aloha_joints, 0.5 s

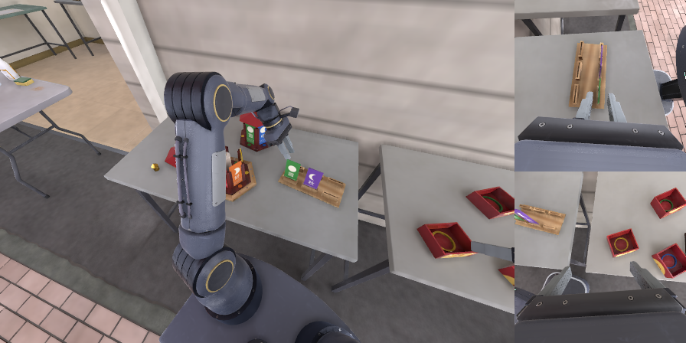R joints 15 -9 -2 106 2 56 -46, 408 -328 279, 46 21 -86, 41 -91 0, 110. L joints -5 30 -22 83 26 72 -111, 515 213 172, 4 -55 -83, -100 -6 0, 27. Torso joints 426. Camera 36 42 674, 52 34 -78, 55 -84 0
[-0.084, 0.528, -0.382, 1.452, 0.452, 1.251, -1.929, 0.25, 0.255, -0.162, -0.034, 1.844, 0.033, 0.972, -0.810, 1.00, 0.426]

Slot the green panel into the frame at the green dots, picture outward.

[-0.101, 0.602, -0.385, 1.522, 0.509, 1.121, -1.975, 0.15, 0.255, -0.162, -0.033, 1.844, 0.033, 0.972, -0.810, 1.00, 0.426]
